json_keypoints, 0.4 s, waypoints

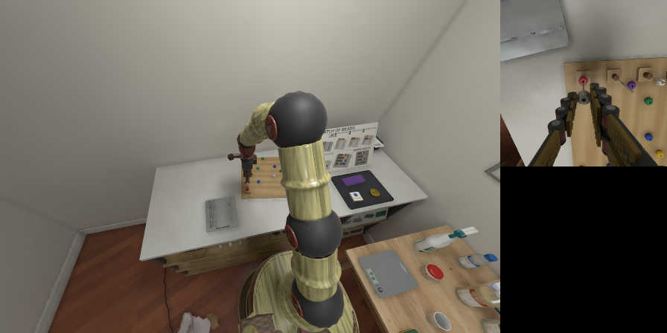R 592 88 985, 1 0 -100, 99 -16 1, 20. Base. Head -11 51. Camera 53 178 1746, 62 -12 -77, -19 -98 0
{"arm": {"points": [591.2, 87.5, 1104.8, 572.4, 91.0, 984.7, 612.0, 84.5, 985.0]}, "base": [0.0, 0.0, 0.000], "head": [-0.191, 0.882]}

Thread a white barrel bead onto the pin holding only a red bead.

{"arm": {"points": [591.8, 86.8, 1053.9, 575.0, 89.8, 933.8, 610.5, 84.0, 934.0]}, "base": [0.2, 0.0, 0.000]}
